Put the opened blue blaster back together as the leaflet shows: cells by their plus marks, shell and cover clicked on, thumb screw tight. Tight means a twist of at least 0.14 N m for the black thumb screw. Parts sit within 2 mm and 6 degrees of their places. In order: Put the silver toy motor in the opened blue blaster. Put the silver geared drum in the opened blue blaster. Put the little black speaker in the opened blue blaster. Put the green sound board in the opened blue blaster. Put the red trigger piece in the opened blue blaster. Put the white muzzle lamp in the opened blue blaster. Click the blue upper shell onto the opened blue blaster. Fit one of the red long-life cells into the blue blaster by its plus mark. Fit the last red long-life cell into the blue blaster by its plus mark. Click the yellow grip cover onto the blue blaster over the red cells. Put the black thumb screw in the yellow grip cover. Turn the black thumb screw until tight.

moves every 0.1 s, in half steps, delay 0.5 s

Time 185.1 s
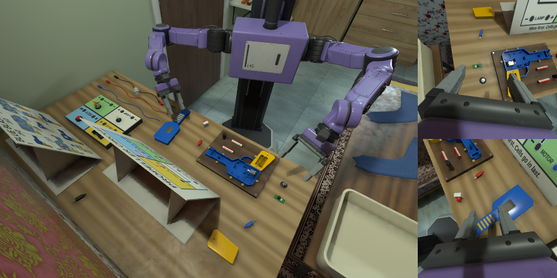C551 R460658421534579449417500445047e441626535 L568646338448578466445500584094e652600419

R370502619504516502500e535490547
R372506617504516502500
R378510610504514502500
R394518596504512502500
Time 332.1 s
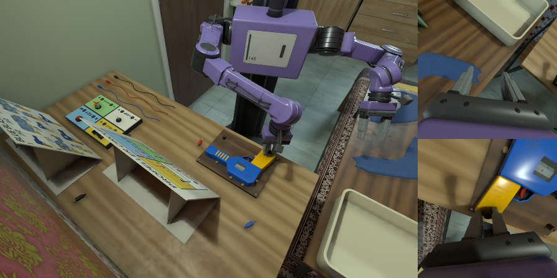C551 R558665367500600500401500484024e497598422 L647645369497579439400500505061e698622467

R500500500500360500500
R500500500500360500500
R498500502500360500500
R500500502500360500500
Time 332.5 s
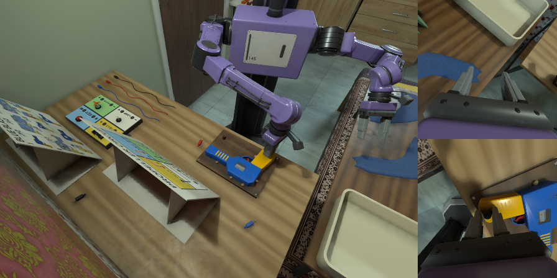C551 R558665367500600500441500419024e497596422 L647645369497579439400500505061e698622467

R500500502500360500500
R500500500500382500500
R500500500500422500500
hold
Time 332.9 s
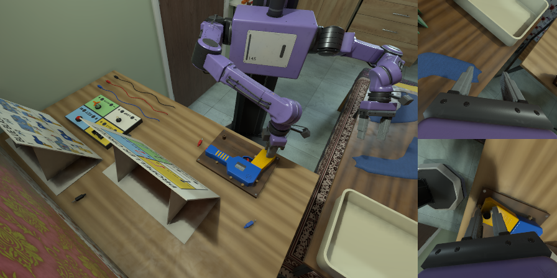C551 R558665367500600500514500401024e497595422 L647645369497579439400500505061e698622467

hold
R498500500500498500476
hold
hold
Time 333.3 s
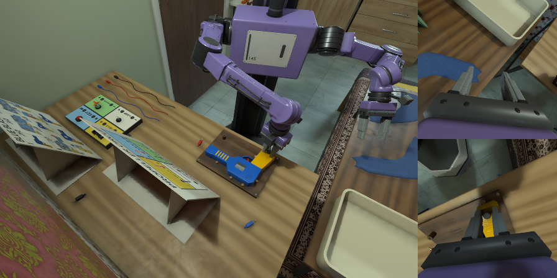C551 R558665367500600500576500435024e497594422 L647645369497579439400500505061e698622467

hold
R500500498500524500500
R500500498500566500500
R500500498500608500500
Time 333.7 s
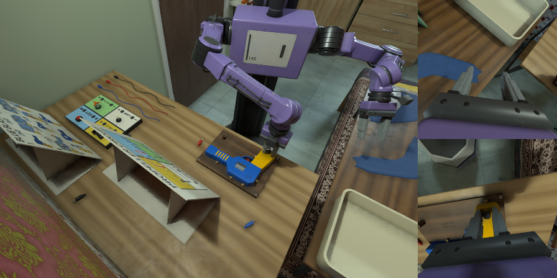C551 R558665367500600500582500443016e497594423 L647645369497579439400500505061e698622467

R500500500500632500500
R500500500500642500500
R500500500500644500500e496514498
R500500500500644500500
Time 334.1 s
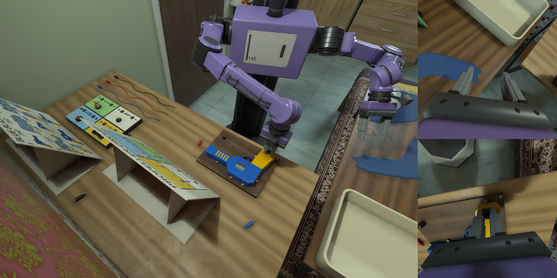C551 R558665367500600500576500435015e498594422 L647645369497579439400500505061e698622467

R500500500500644500500
R500500500500644500500
R500500500500644500500
R500500500500644500500
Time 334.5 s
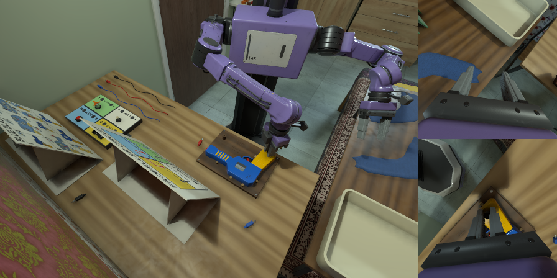C551 R558665367500600500512500401015e497595422 L647645369497579439400500505061e698622467

R500500500500644500500
R500500500500644500500
R500498500500644500500
R500498500500644500500
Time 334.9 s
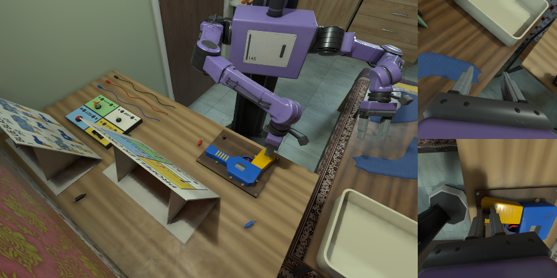C551 R558665367500600500437500422015e497597422 L647645369497579439400500505061e698622467

R500498500500644500500
R500500500500644500500
R500500500500644500500
R500500500500644500500
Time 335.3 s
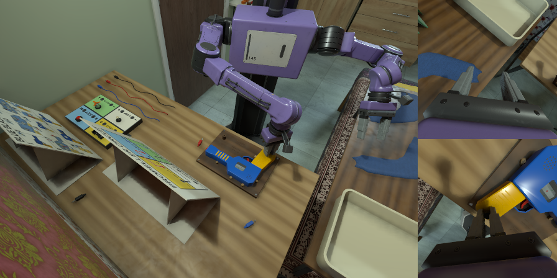C551 R558665367500600500401500490015e496599422 L647645369497579439400500505061e698622467

R500500500500644500500
R500498500500644500500
R500498500500644500500
R500498500500644500500
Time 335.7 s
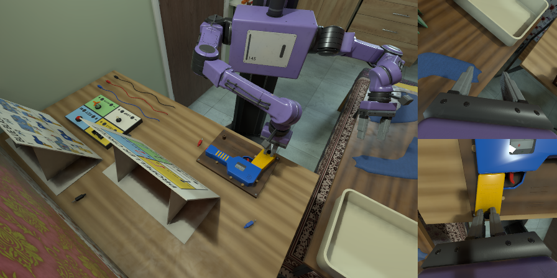C551 R558665367500600500423500564015e496601422 L647645369497579439400500505061e698622467

R500500500500644500500e496526502
R500500500500620500500
R500500500500578500500
hold
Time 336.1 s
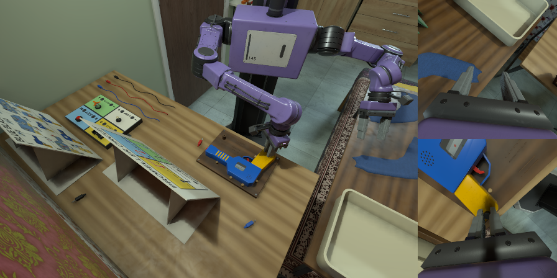C551 R558665367500600500491500600015e495603422 L647645369497579439400500505061e698622467

hold
hold
hold
R500500500500500500514
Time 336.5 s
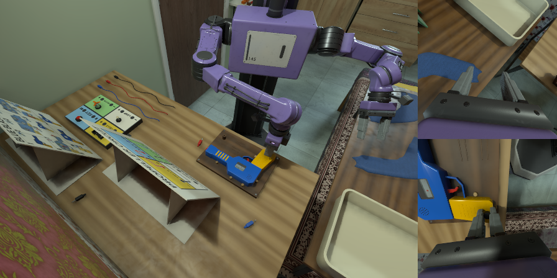C551 R558665367500600500556500583015e495607422 L647645369497579439400500505061e698622467

R500500500500500500508
R500500500500492500500
R500500500500456500500
R500500500500412500500
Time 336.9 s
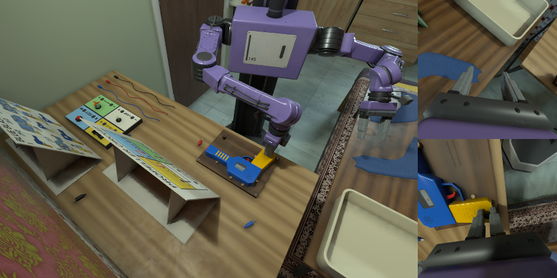C551 R558665367500600500560500580015e495607422 L647645369497579439400500505061e698622467

R500498500500378500500
R500498500500362500500
R500500500500358500500
R500500500500356500500
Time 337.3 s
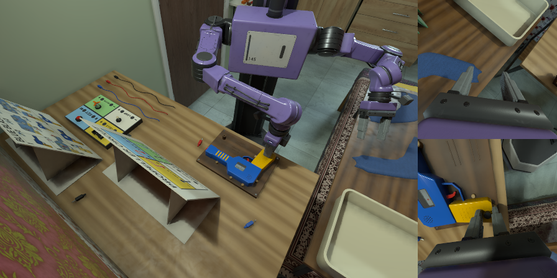C551 R558665367500600500556500583023e495607422 L647645369497579439400500505061e698622467

R500500500500356498500
R500498500500356498500
R500498500500356498500
R500500500500356500500
